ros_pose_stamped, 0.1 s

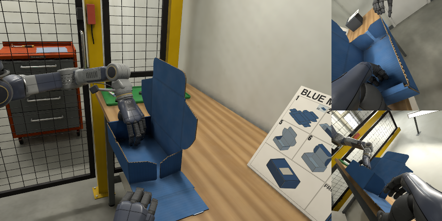R 504 -259 880, 32 75 -57, 22 53 82, 41, tips 15 19 124, 21 75 125, 4 75 125, -12 75 122, -28 78 110. L 523 101 870, -2 8 -100, -36 93 8, 86, tips 14 12 123, 21 -85 125, 4 -93 124, -12 -83 122, -27 -84 109. Base. Camera 453 -671 1321, 24 88 -40, 97 -24 6
right_pose: {position: {x: 0.5043, y: -0.2592, z: 0.8795}, orientation: {x: 0.175, y: 0.870, z: 0.452, w: 0.092}}
right_gripper: {position: 0.0409}
right_thumb: {thumb_x: 0.0150, thumb_y: 0.0190, thumb_z: 0.1240}
right_index: {index_x: 0.0208, index_y: 0.0751, index_z: 0.1253}
right_middle: {middle_x: 0.0042, middle_y: 0.0749, middle_z: 0.1251}
right_ring: {ring_x: -0.0122, ring_y: 0.0755, ring_z: 0.1217}
right_little: {little_x: -0.0276, little_y: 0.0777, little_z: 0.1096}
left_pose: {position: {x: 0.5226, y: 0.1008, z: 0.8703}, orientation: {x: 0.182, y: -0.982, z: -0.042, w: 0.002}}
left_gripper: {position: 0.0865}
left_thumb: {thumb_x: 0.0142, thumb_y: 0.0124, thumb_z: 0.1229}
left_index: {index_x: 0.0208, index_y: -0.0852, index_z: 0.1250}
left_middle: {middle_x: 0.0039, middle_y: -0.0930, middle_z: 0.1244}
left_ring: {ring_x: -0.0122, ring_y: -0.0827, ring_z: 0.1218}
left_little: {little_x: -0.0270, little_y: -0.0838, little_z: 0.1093}
base: {forward: 0.0000, left: 0.0000, turn_left: 0.000}

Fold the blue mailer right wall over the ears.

right_pose: {position: {x: 0.5057, y: -0.2583, z: 0.8780}, orientation: {x: 0.175, y: 0.870, z: 0.452, w: 0.091}}
right_gripper: {position: 0.0412}
right_thumb: {thumb_x: 0.0151, thumb_y: 0.0193, thumb_z: 0.1242}
right_index: {index_x: 0.0208, index_y: 0.0751, index_z: 0.1252}
right_middle: {middle_x: 0.0041, middle_y: 0.0750, middle_z: 0.1251}
right_ring: {ring_x: -0.0123, ring_y: 0.0761, ring_z: 0.1217}
right_little: {little_x: -0.0275, little_y: 0.0780, little_z: 0.1096}
left_pose: {position: {x: 0.5219, y: 0.1017, z: 0.8560}, orientation: {x: 0.181, y: -0.981, z: -0.068, w: 0.010}}
left_gripper: {position: 0.0693}
left_thumb: {thumb_x: 0.0156, thumb_y: 0.0046, thumb_z: 0.1252}
left_index: {index_x: 0.0208, index_y: -0.0822, index_z: 0.1250}
left_middle: {middle_x: 0.0041, middle_y: -0.0879, middle_z: 0.1252}
left_ring: {ring_x: -0.0123, ring_y: -0.0825, ring_z: 0.1218}
base: {forward: 0.0000, left: 0.0001, turn_left: 0.000}
